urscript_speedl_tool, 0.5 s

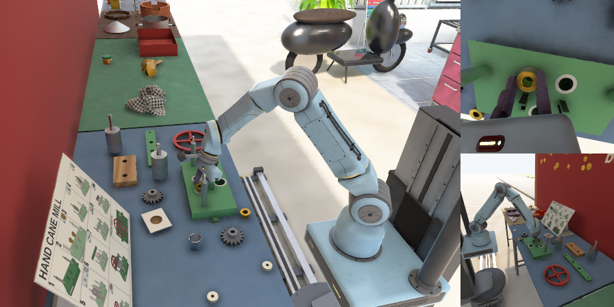R -73 791 971, -33 92 -22, -57 -1 82, 32. Base. Camera 1650, 3 57 82, 100 -5 0

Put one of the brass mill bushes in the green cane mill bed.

speedl(in_tool([-0.007, -0.001, 0.019, 0.00, 0.00, 0.00]), a=5)
rq_move(177)
set_base([0.000, 0.000, 0.000])
